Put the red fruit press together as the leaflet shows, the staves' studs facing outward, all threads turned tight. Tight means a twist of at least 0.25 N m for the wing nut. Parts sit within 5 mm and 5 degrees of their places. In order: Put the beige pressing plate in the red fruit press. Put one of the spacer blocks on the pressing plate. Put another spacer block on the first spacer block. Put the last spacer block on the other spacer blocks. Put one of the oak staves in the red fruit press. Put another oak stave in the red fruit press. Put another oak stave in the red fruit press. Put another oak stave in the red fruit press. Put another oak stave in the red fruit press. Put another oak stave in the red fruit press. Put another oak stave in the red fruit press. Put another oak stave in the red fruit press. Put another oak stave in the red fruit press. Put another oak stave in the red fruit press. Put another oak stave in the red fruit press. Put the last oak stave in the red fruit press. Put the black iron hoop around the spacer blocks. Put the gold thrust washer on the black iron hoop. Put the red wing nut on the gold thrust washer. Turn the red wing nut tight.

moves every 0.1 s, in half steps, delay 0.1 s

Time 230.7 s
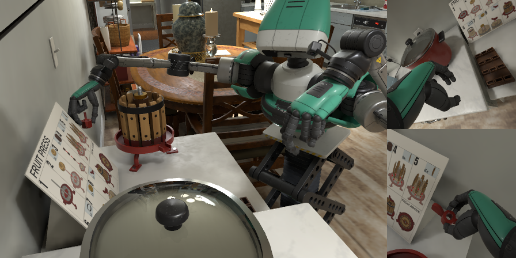C525 R414606503511593464411493455027t515526624i523568625m506567625r490542556l478541551e487584591 L560582399500600500590500544033t515477624i523429626m506429625r490460566l478461559e636595419

R547464438501502497500
R529476458500502500500
R513490483
Re502492499
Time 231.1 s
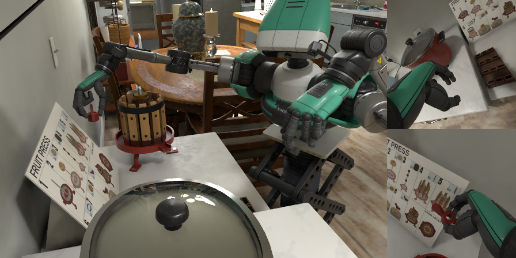C525 R424596490511593464411493456027t515526624i523568625m506567625r490542556l478542551e487580585 L560582398500600500590500544033t515477624i523429626m506429625r490460566l478461559e636595419

L501498502e496504500
Le497504499
hold
hold
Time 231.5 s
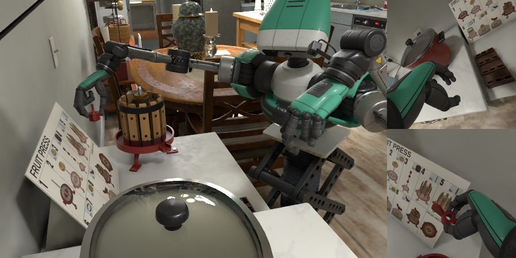C525 R424596490511593464411493456027t515526624i523568625m506567625r490542556l478542551e487579585 L560582399500600500590500544033t515478624i523429626m506429625r490460566l478461559e636596419

hold
hold
hold
R501498502
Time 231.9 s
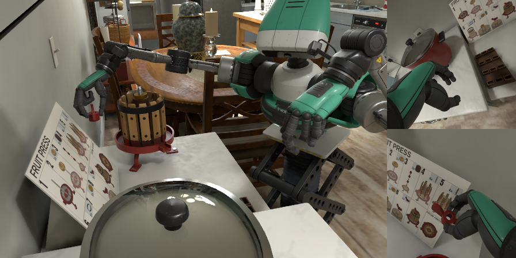C525 R424595490511593464411493456027t515526624i523568625m506567625r490542556l478542551e487579585 L560582399500600500590500544033t515478624i523429626m506429625r490460566l478461559e636595419

hold
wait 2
R501494502 L501494502
R503482501e502496499 L502484503e497492502
R504468502498500501500e504490495 L504472502498500501500e497480506
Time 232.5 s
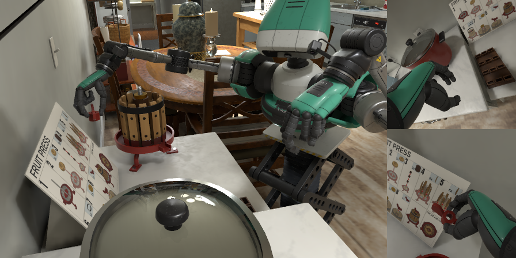C525 R424595490511593464411493456027t515526624i523568625m506567625r490542556l478542551e487579585 L560581399500600500590500544033t515478624i523429626m506429625r490460566l478461559e636595419

R504456502e507482491 L504460502e499466510
R504448502e508474486 L505450504e497458511
R504448502e509472483 L504450502e492456510
R500450500e508470486 L500452500e494456510
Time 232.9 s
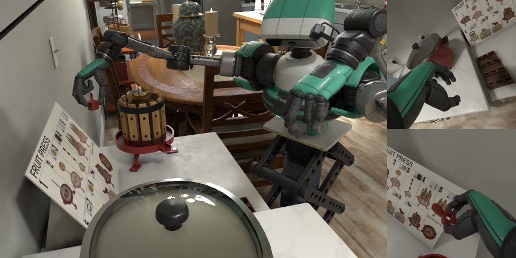C525 R425585490511592463411493456027t515526624i523568625m506567625r490542556l478542551e488576583 L560571399499600499590501544033t515478624i523429626m506429625r490460566l478461559e635588421

R500460500e509470488 L499460498e499460510
R500462500e508468490 L500462500e502462511
R501460502e509466492 L501462502e503462510
R503462501e509468492 L501464502e501464509
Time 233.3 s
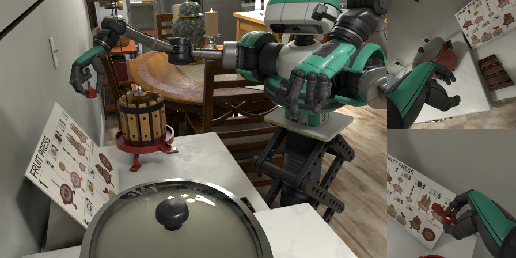C525 R424576490511592463411493456027t515526624i523568625m506567625r490542556l478542551e490569580 L560562399500600499590501544033t515478624i523429626m506429625r490460566l478461559e634579423

R500464500e509468492 L500464500e501464509
R499464498e508468490 L500466500e501464509
R500464500e508468490 L500466500e501466509
R502464499e509468492 L500466500e501464509
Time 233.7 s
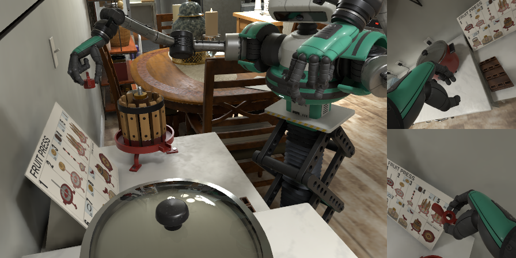C525 R424568490511592463411493456027t515526624i523568625m506567625r490542556l478542551e492562578 L560555399500600499590500544033t515478624i523429626m506429625r490460566l478461559e634571425

R502462499e510466489 L500462500e501462509
R500460500e510464489 L500462500e500462507
R500464500e508468490 L500464500e500464507
R498466501e508470490 L500468500e497468506
